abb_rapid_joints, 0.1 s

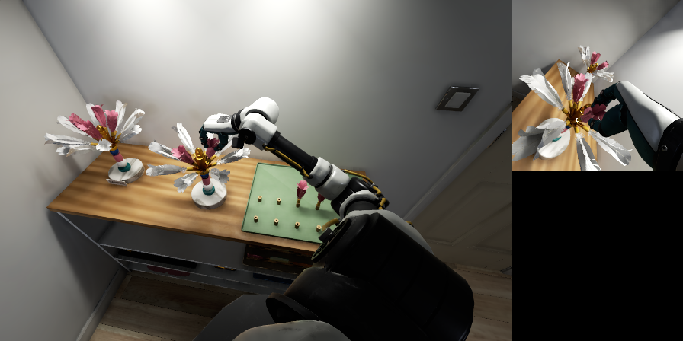R joints 11 50 115 57 -57 -5, 524 -347 1113, 36 9 -93, 84 40 37, 18, tips 15 29 124, 24 62 125, 6 63 125, -10 43 56, -22 41 51. Torso joints 448. Base. Head -46 46. Camera 47 -63 1552, 49 -50 -72, -72 -70 0
MoveAbsJ [11.1,50.5,115.3,57.2,-57.5,-4.6], vmax, fine, tool0;
g_MoveTo 18.0;
Set_thumb [15.1,29.3,124.4];
Set_index [23.7,61.8,125.4];
Set_middle [5.8,63.0,125.1];
Set_ring [-10.4,42.8,55.9];
Set_little [-21.9,41.4,51.1];
Set_torso [447.8];
Set_base [0.0,0.0,0.0];
Set_head [-45.7,45.9];

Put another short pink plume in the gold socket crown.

MoveAbsJ [11.3,49.2,114.8,56.5,-57.9,-5.4], vmax, fine, tool0;
g_MoveTo 3.5;
Set_thumb [16.6,43.3,120.4];
Set_index [22.4,53.4,122.9];
Set_middle [5.7,58.5,123.5];
Set_ring [-10.6,43.2,55.6];
Set_little [-21.3,40.6,51.0];
Set_base [-0.1,0.2,0.0];
